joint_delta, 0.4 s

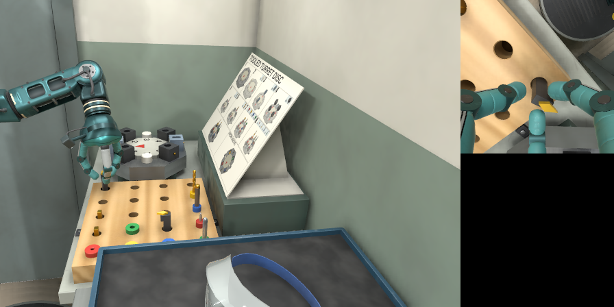R joints -24 -6 115 -41 -102 -106, 348 44 936, 0 0 -100, -49 87 0, 27, tips 0 -22 152, 19 11 153, -19 11 152. Torso joints 822. Base. Camera 636 -767 1387, 3 91 -42, 100 0 6

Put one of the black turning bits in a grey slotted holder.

R500496483503516514499t500501500i498499500m500500500 B500500500
